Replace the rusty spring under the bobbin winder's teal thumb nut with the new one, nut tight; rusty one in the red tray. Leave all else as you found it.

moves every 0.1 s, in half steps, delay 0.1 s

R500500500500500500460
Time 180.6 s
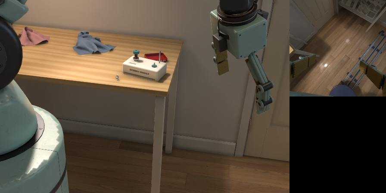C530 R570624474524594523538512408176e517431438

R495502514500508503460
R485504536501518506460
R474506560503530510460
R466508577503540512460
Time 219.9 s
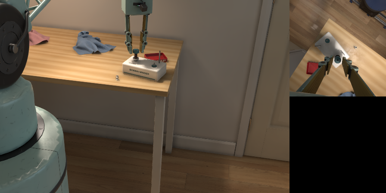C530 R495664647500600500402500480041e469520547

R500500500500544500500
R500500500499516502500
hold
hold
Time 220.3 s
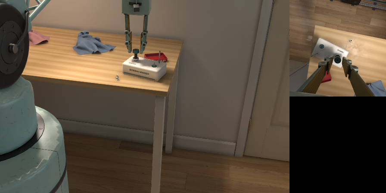C530 R495664646500600500401500514041e469520547

R500502500500496500477
R500500500501490498500
R500500500501472498500
R500498500500454500500
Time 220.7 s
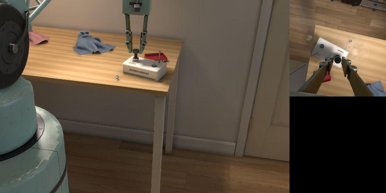C530 R495664647500600500401500511030e469520547

R500498500500438500500
R500498500498428499500
R500498500500424500500
R500498500500424500500
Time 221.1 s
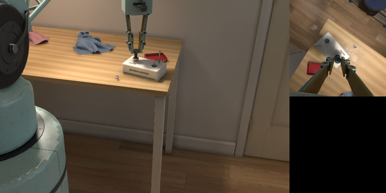C530 R495664647500600500405500468028e469520547

R500498500500422500500
R500498500500422500500
R500498500500424500500
R500498500500424500500
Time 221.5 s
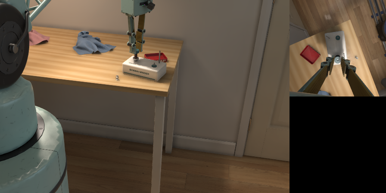C530 R495664647500600500439500421028e469520547

R500498500500424500500
R500496500500424500500
R500496500500424500500
R500496500500424500500
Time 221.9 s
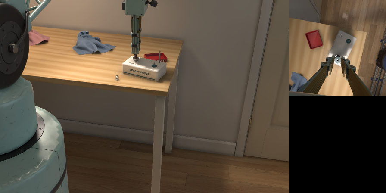C530 R495664647500600500492500400028e469520547

R500496500500422500500
R500494500500422500500
R500494500500424500500
R500494500500424500500
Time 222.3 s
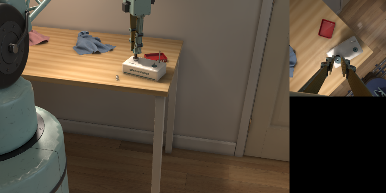C530 R495664647500600500548500412028e469520547

R498498499500424500500
R498502499500428500500
R500500500500456500500
R500500500500484500500
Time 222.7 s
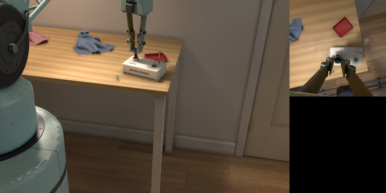C530 R494663646500600500588500452028e469520547

R500502500500498500500
hold
R500498500
R500494500
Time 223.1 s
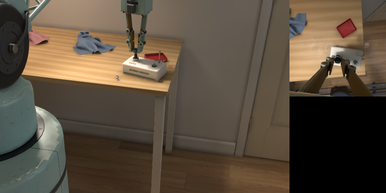C530 R495663647500600500591500458028e469520547

R500488500
R500476500
R496470499
R472478504500496500500
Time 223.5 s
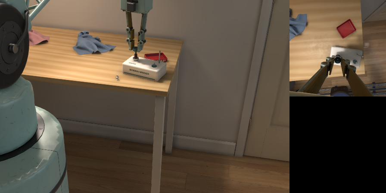C530 R495661647500600500591500458028e469518547

R444494510500494500500
R421512515498492499500
R411520517501490498500
R412538516503490500500
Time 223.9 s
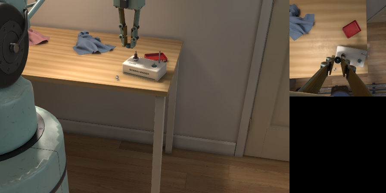C530 R484658648500600500592500461028e463516548

R423556514502492501500
R443576512500494503500
R458586508500494503500
R474582505
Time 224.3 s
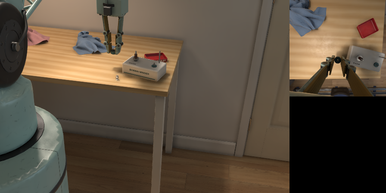C530 R468670651501600500594499467028e453524552

R482570504
R489550501502498501500
R496534499
R500516500
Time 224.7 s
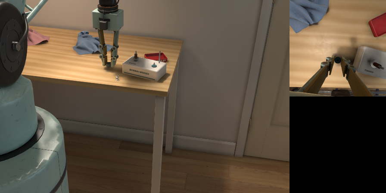C530 R463685652500600500595500469028e451536554

hold
hold
hold
R500500500500502500514
hold
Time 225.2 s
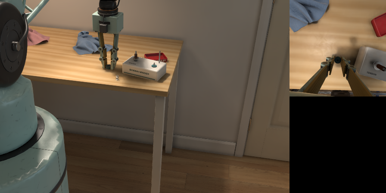C530 R463687652500600500595500469028e451537555

R500500500500500500500
hold
hold
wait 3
R500482500
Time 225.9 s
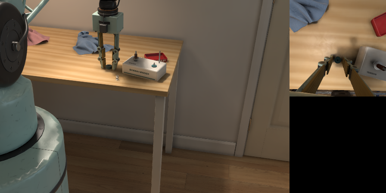C530 R463687652500600500595500469043e451537555

R501464498501500498500
R507454498509496495500
R514458495516490489500
R519452492523486487500
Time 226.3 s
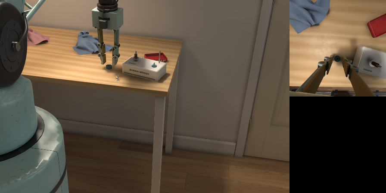C530 R464681652501600503595500470043e450529553

R523446490525484487500
R527448488527484488500
R529452489529484489500
R533456487530484493500
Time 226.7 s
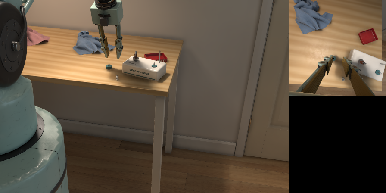C530 R469671650509597523598495481043e450507547

R537462485529484495500
R545470484531484496500
R547476481531486499500
R554484479532486502500
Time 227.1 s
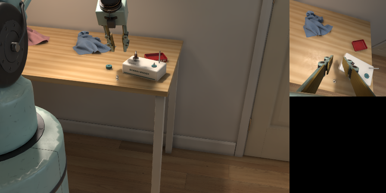C530 R476663647509588546599494491043e456492540

R554496473532486504500
R555500474535488507500
R556502477534490508500
R543512487525492507500
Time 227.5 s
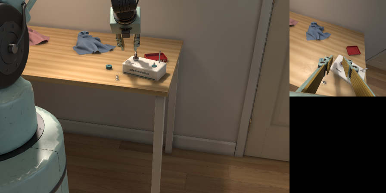C530 R488660642503575567600496500043e471491536

R528522499515494507500
R513516503508498503500
hold
hold
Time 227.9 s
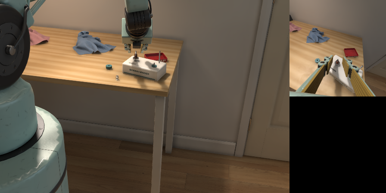C530 R495663641497565576600500504043e482498535

hold
hold
hold
R500514510500500500485
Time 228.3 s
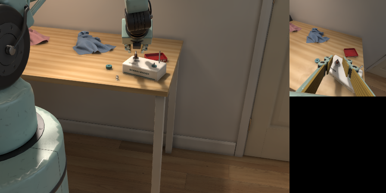C530 R495662640498565576600500503043e482498535

R499528517
R500536520
R499530517
R500516510
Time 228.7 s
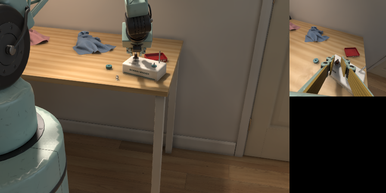C530 R495668644497565576600500503028e482503538

hold
hold
hold
hold
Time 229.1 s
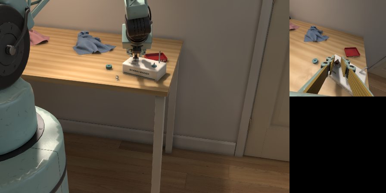C530 R495669645498565576600500503028e482505538

hold
R500502500500500500480
hold
R500500500
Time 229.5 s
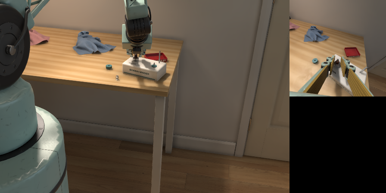C530 R495670645498565576600500503021e482505539

hold
hold
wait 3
R500490500
R500478500
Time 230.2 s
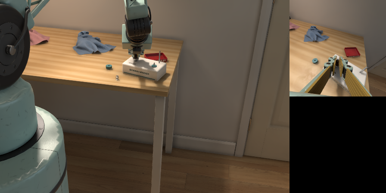C530 R495669645498565576600500503012e482505539

R500464500
R500456500
R500456500
R502464504
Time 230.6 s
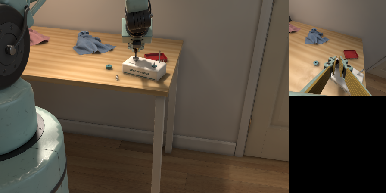C530 R495661644498565576600500503012e481499536

R516480525496506499500
R532494547492512497500
R546502565491516495500
R553502576492520494500
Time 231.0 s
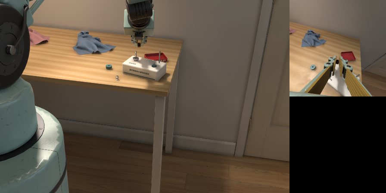C530 R499658651502568573600499499012e480496536

R556506581491524495500
R555516580490526497500
R551532575488526499500
R546548571489524501500
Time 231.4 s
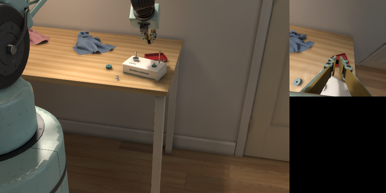C530 R511661668513574566598497483012e477505540

R536564561491522505500
R533572548491520508500
R534562534495514506500
R518548516499506504500
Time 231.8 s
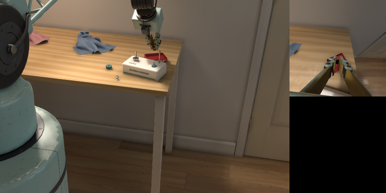C530 R517674679519582555595499468012e476525547

R508524506
hold
hold
hold
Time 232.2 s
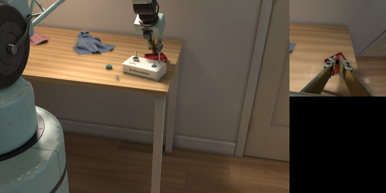C530 R519679680519581555594501467012e477533548

R502512501498502499500
R500524500
R500530500
R501528498500500500500
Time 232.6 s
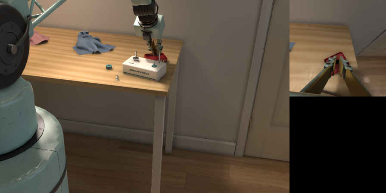C530 R519682680520582554594500466012e477535549

R501516498
hold
hold
hold
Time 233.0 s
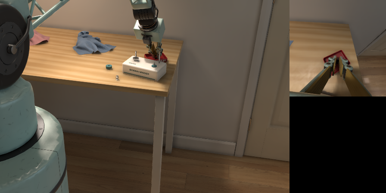C530 R519685680520582554594500466012e477538549

R500500500500500500516
hold
hold
hold
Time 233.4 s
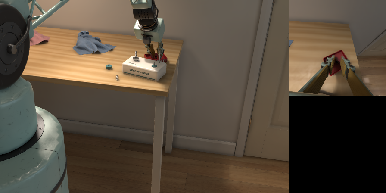C530 R519685680520582554594500466028e477538549

hold
hold
R502480501
R498460499
R486442482498496499500
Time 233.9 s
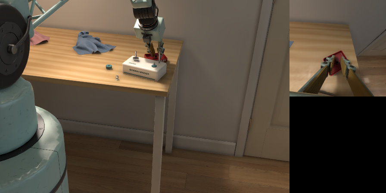C530 R520682680520581555594500466028e477537549

R471440462498490496500
R459432445499486494500
R450430434499484494500
R441438422498484496500
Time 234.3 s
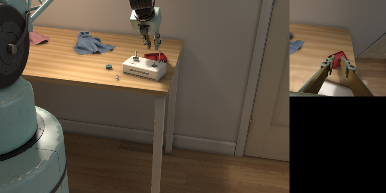C530 R513669671518580557596497473028e475519545

R433454413497484498500
R422472407496484499500
R418490404494482501500
R420506403493482502500
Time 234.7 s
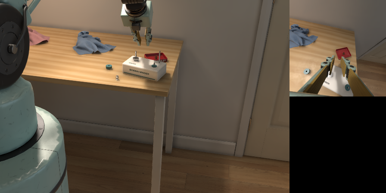C530 R501659654513580559599495485028e471497539

R422518405493480502500
R424532409494480505500
R430548413494482508500
R437564421494482508500
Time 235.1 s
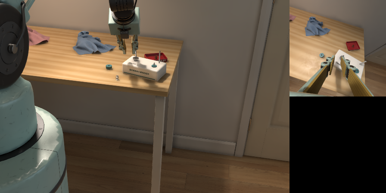C530 R485663634505581559600495498028e468488535

R444574432494482508500
R460570454495486506500
R476558476495492506500
R488532493
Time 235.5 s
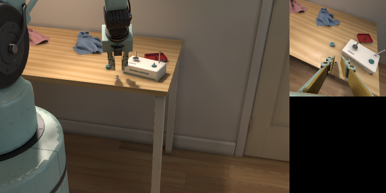C530 R475677622497582557600498508028e468494538

R497512498
hold
hold
R499514504
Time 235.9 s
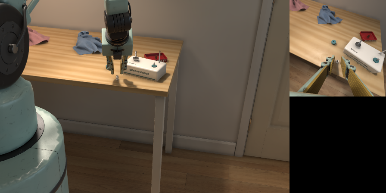C530 R475679622495583556600500509028e469497539

R498528509
R497536513
R499530512
R501518506
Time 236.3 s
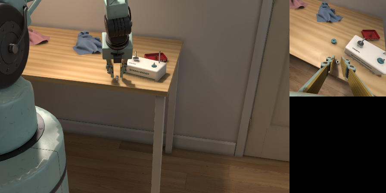C530 R474685624495583556600500509028e469502541

hold
R500498500
hold
R500500500500500500480
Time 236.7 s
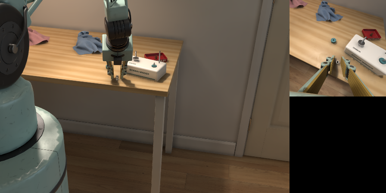C530 R474686624495583556600500509028e469504542

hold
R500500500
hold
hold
